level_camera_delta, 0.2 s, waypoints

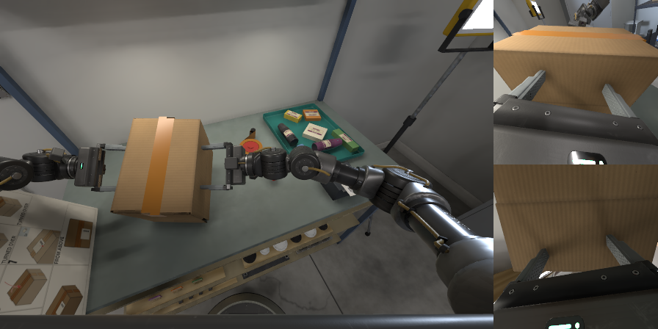R -125 443 370, -97 20 11, 1 51 -86, 110. L -360 443 366, 97 20 13, 1 51 -86, 109. Base. Head 0 49. Camera 1509, 0 76 65, 100 0 0

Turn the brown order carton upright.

R504495503519495505500 L513494498520500497499 B500500500
